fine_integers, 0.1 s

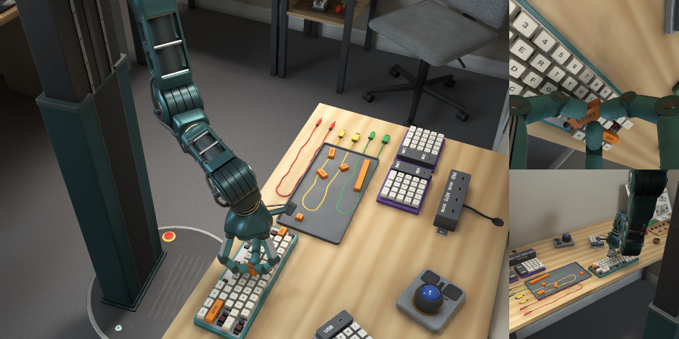R 394 -285 866, 18 -32 -93, 10 -94 34, 17, tips 0 -17 136, 13 8 136, -15 9 136. Base. Camera 602 -924 1784, -22 69 -69, 95 30 0
39440,-28500,86571,27895,1827,2373,1651,0,-1714,13622,1321,762,13561,-1496,864,13617,0,0,0

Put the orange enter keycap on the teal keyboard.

38321,-31956,86290,28846,-4135,1422,170,0,-1584,13536,1254,740,13466,-1245,692,13451,-11,0,-4
